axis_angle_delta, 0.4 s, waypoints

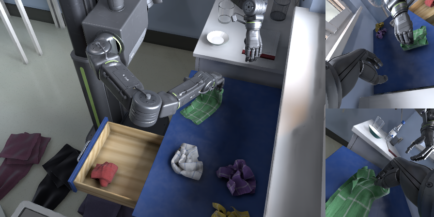R 474 -14 196, 7 22 -97, 26 94 23, 0, tips 11 31 105, 14 43 105, 3 43 106, -11 38 102, -24 40 92. L 586 112 293, 0 0 -100, -31 95 0, 28, tips 13 -19 105, 18 -60 105, 3 -60 105, -11 -60 103, -23 -62 92. Base. Camera 606 -992 1217, -23 60 -77, 95 32 -3

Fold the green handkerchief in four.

right position: -0.1 -0.2 0.0; rotation: 0.93 0.11 -0.36 0.4; thumb: 0.4 2.5 -1.1; index: 0.3 -1.3 -0.5; middle: 0.1 -0.8 -0.4; ring: 0.0 0.0 0.0; little: 0.0 0.1 0.0
left position: 0.0 0.0 0.0; gripper: 2.9; thumb: 0.0 0.0 0.0; index: 0.0 0.0 0.0; middle: 0.0 0.0 0.0; ring: 0.0 0.0 0.0; little: 0.0 0.0 0.0
base: 0.0 0.0 0.0
